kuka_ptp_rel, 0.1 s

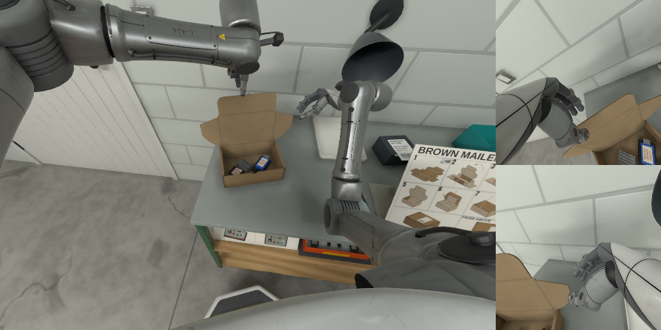R joints 28 15 24 109 37 -93 33, 677 -354 1000, 21 65 -73, 95 -31 0, 30, tips 15 28 134, 26 73 135, 7 74 135, -11 44 72. L joints 104 23 -88 88 68 -73 89, 699 -134 1116, -1 1 -100, -100 6 1, 34, tips 14 -25 134, 25 -76 136, 7 -76 135, -11 -43 72. Torso joints 750. Base. Head -13 51. Camera 132 -22 1442, 61 -14 -78, -23 -97 0

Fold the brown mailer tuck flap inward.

R: PTP_REL {A1 0.00, A2 0.07, A3 0.09, A4 -0.21, A5 0.11, A6 0.09, A7 -0.11}
R: GRIP(29.4)
L: PTP_REL {A1 0.00, A2 -0.19, A3 -0.02, A4 -0.28, A5 0.05, A6 0.02, A7 -0.12}
